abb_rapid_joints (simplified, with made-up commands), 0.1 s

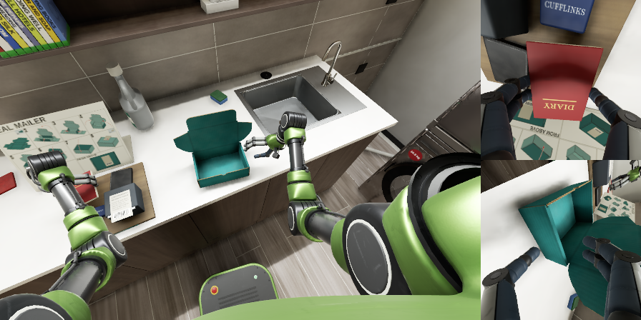R joints 15 18 88 16 -105 -85, 595 -205 1012, 21 79 -57, 15 55 82, 66, tips 0 -42 146, 12 42 147, -12 41 147. L joints 27 27 77 -28 -85 -101, 613 515 993, 24 -9 -97, -21 97 -14, 85, tips 0 51 145, 12 -51 147, -12 -51 147. Torso joints 749. Base. Camera 105 -17 1742, 53 -14 -84, -26 -97 0
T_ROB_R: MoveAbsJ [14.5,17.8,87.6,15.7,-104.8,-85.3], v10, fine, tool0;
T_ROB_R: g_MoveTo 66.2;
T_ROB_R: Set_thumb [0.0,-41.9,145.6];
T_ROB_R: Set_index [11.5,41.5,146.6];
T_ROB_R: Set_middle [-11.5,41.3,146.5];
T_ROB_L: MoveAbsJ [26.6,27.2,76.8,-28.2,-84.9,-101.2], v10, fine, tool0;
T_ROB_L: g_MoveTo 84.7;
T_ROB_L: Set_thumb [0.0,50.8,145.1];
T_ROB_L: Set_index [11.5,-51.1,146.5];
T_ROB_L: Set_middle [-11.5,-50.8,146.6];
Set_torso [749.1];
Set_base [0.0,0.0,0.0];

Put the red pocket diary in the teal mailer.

T_ROB_R: MoveAbsJ [14.6,17.8,87.5,15.7,-104.7,-85.3], v20, fine, tool0;
T_ROB_R: Set_thumb [0.0,-42.5,145.5];
T_ROB_R: Set_index [11.5,41.8,146.6];
T_ROB_R: Set_middle [-11.5,40.6,146.5];
T_ROB_L: MoveAbsJ [27.2,19.9,94.8,-19.3,-88.2,-104.5], v800, fine, tool0;
T_ROB_L: g_MoveTo 69.8;
T_ROB_L: Set_thumb [0.0,35.6,144.6];
T_ROB_L: Set_index [11.5,-37.4,146.4];
T_ROB_L: Set_middle [-11.5,-35.6,146.4];
Set_base [0.1,0.2,0.0];
